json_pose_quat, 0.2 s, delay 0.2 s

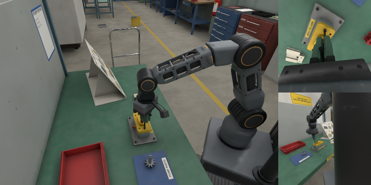R 445 229 130, 1 0 -100, 23 97 0, 4. Base. Camera 241 696 633, 36 -72 -59, -90 -44 -1
{"arm": {"position": [0.445, 0.229, 0.130], "rotation": [0.005, 0.114, 0.993, -0.001], "gripper": 0.004}, "base": [0.000, 0.000, 0.000]}

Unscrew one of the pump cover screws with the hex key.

{"arm": {"position": [0.446, 0.231, 0.130], "rotation": [0.001, 0.559, 0.829, 0.000], "gripper": 0.000}}
